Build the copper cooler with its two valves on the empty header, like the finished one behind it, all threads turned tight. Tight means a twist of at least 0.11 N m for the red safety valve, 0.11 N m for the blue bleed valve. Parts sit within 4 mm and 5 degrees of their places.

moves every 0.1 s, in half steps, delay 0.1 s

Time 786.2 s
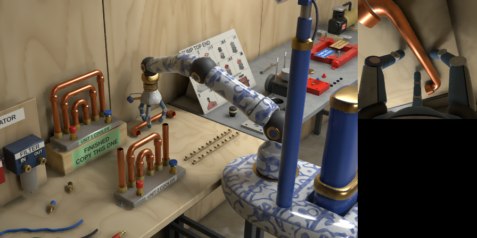C527 R469752739500600499518501598061t500462646i533519647m466520646e521669680

Rt500505500i495497500m504498500
Rt500505500i495497500m504498500
Rt500505500i495497500m504498500
Rt500505500i499500500m504498500
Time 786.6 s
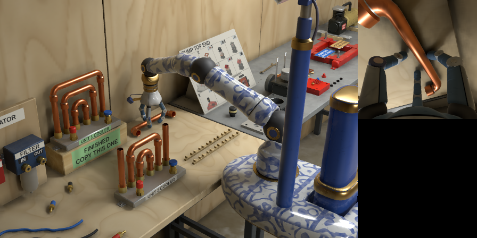C527 R469753739500600499518501598049t500468646i528516647m470517646e521669680

Rt500504500m504497500
Rt500504500m504497500
Rt500504500m504498500
Rt500504500m504498500
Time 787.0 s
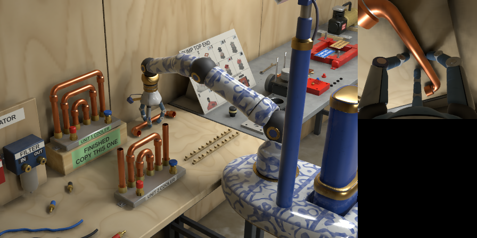C527 R469753739500600499518501598042t500474646i527516647m475514646e521669680

Rt500504500m504498500
Rt500504500m504498500
Rt500504500m504498500
Rt500504500m504498500
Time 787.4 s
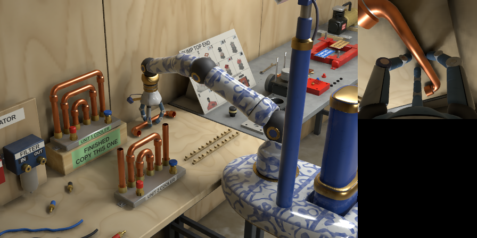C527 R469753739500600499518501598035t500479646i527516647m479512646e521669680

Rt500504500m504497500
Rt500504500m504497500
Rt500504500m504497500
Rt500504500m504498500
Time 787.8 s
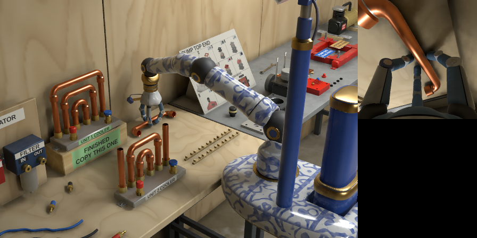C527 R469753739500600499518501598028t500483646i527516647m484509647e521669680

Rt500504500m504498500
Rt500504500m504498500
Rt500505500m504498500
Rt500505500m504497500
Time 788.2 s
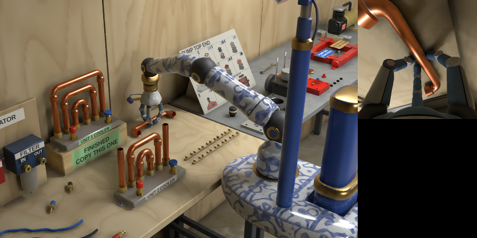C527 R469753739500600499518501598022t500488647i527516647m488507647e521669680

Rt500499500m504497500
Rm505497500
Rm505498500
Rt500501499i498499499m502500499
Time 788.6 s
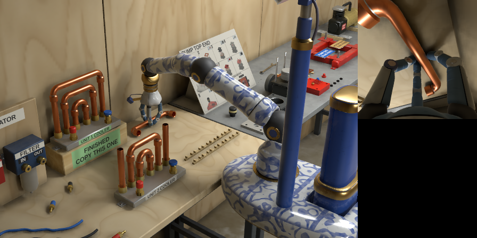C527 R469753739500600499518501598019t500488647i527516647m492504647e521669680

Rt500508496i490494496m508496494
Rt500515493i481489492m516491488
Rt500518490i474485487m523488482
R500494500
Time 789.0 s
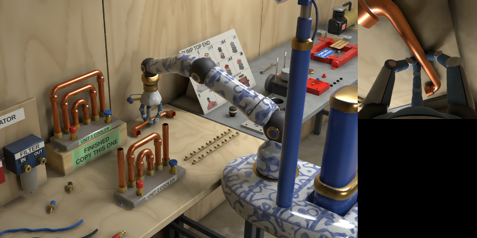C527 R469753739500600499518501598013t500492645i525515646m494502645e521670680

R500472500501500502500i476486488
R501448494503498505500m521489484
R504438481507494514500
R506436465514490524500
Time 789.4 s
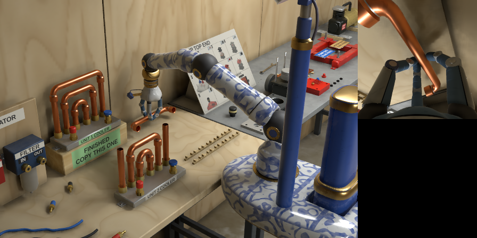C527 R468746738496600501516499599012t500493645i525515646m495502645e522665678

R512440442521488532500
R516446422526490536500
R519450409529494536500
R517454402530498535500
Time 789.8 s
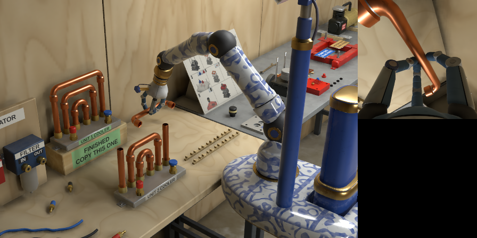C527 R470733724471594517511486598012t500493645i525515646m494502645e535639663

R507456402529502536500
R496456402527504537500
R486454406524502537500
R479454406521500536500
